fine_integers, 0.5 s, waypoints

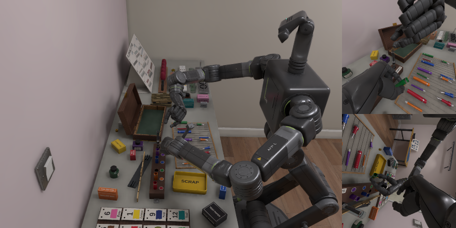R 506 16 214, 56 60 -57, -74 67 -2, 11, tips 15 28 124, 15 65 125, 7 43 74, -10 40 66, -21 40 59. L 472 52 93, -35 -47 -81, -79 61 -1, 2, tips 15 -35 124, 16 -60 125, 7 -45 63, -10 -43 56, -22 -42 51. Base. Camera 493 1087 980, 0 -83 -56, -100 -2 2
50599,1628,21351,-9014,20194,4530,1100,1535,2842,12398,1533,6538,12549,668,4347,7404,-978,3988,6606,-2149,3955,5907,47160,5172,9347,11287,-22981,3754,233,1490,-3527,12375,1614,-6010,12507,669,-4510,6258,-1046,-4316,5567,-2206,-4160,5089,0,0,0

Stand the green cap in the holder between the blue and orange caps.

45085,1834,12937,-10578,20542,4970,1161,1547,2873,12400,1520,6523,12543,664,4363,7369,-984,3990,6586,-2128,3956,5878,47662,5572,9359,11553,-22656,3800,0,1721,-5002,11843,1792,-4367,11917,667,-4511,6248,-1069,-4350,5545,-2139,-4081,5150,-8,2,0
